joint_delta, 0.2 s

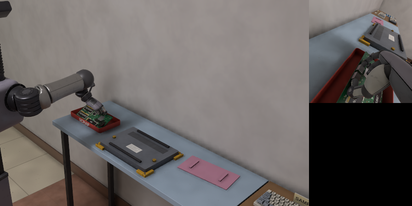R joints 99 17 55 80 74 91 -1, 573 -133 47, 44 -10 -89, -25 -97 -1, 21, tips 14 16 91, 14 62 92, 5 38 53, -8 37 47. Torso joints 744. Base. Camera -878 -1321 991, 78 46 -43, 52 -85 3

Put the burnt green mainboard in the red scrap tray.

R472486515415545492400485t501513495i502487495m500500501r500500500 B500500500
